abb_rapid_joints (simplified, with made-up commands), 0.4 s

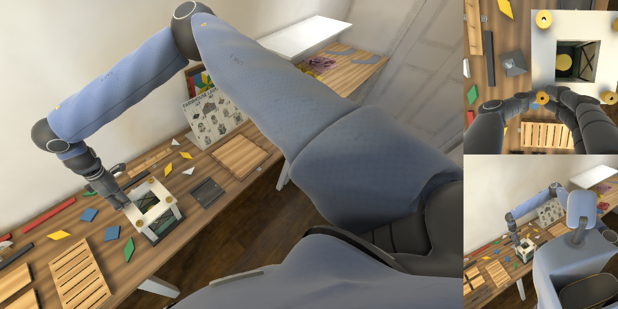R joints 95 -4 -113 96 -67 3 -11, 622 225 207, 0 -1 -100, -94 -35 0, 12, tips 0 -18 176, 15 15 177, -15 17 177. Torso joints 893. Base. Camera 129 -32 904, 58 -26 -77, -40 -91 0
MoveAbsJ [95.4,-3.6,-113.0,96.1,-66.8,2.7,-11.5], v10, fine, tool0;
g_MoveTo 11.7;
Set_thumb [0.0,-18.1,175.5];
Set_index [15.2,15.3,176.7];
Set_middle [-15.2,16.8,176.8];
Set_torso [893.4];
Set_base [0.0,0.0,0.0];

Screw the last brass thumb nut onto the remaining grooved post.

MoveAbsJ [91.2,-2.0,-108.0,95.5,-72.5,-0.8,31.6], v50, fine, tool0;
g_MoveTo 0.0;
Set_thumb [0.0,-1.6,168.5];
Set_index [15.2,5.5,172.8];
Set_middle [-15.2,3.3,171.7];
